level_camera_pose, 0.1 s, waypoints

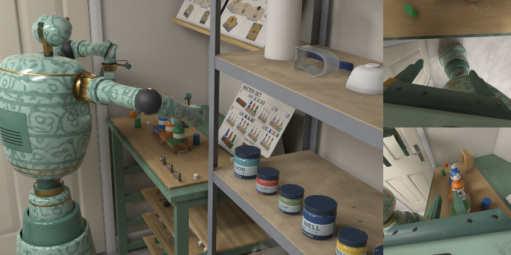R -76 702 2009, -42 34 84, 90 0 44, 28. L -363 642 2140, 0 100 0, 14 0 -99, 110. Base. Camera 873, 0 35 94, 100 0 0
R481676752458534584590500544028 L409660785500600500514500401110 B500500500

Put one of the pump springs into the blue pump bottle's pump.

R477679749454553571584500554028 L409660785500600499514499401110
